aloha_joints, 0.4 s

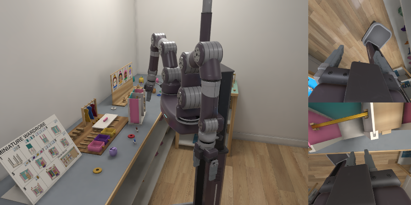R joints 80 26 40 95 28 17 -89, 155 -548 183, 15 -6 -99, -30 -95 1, 30. L joints 95 -3 58 123 1 3 -77, 44 374 201, 0 0 -100, 33 -94 0, 94. Torso joints 847. Base. Camera 388 1180 867, -15 -91 -38, -99 16 -1
[1.658, -0.057, 1.006, 2.144, 0.020, 0.053, -1.338, 1.00, 1.394, 0.450, 0.695, 1.653, 0.489, 0.295, -1.557, 0.31, 0.847, 0.000, 0.000, 0.000]

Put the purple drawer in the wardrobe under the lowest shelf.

[1.658, -0.056, 1.006, 2.144, 0.020, 0.054, -1.338, 1.00, 1.125, 0.383, 0.653, 1.960, 0.372, 0.115, -1.174, 0.31, 0.847, 0.000, 0.000, 0.000]
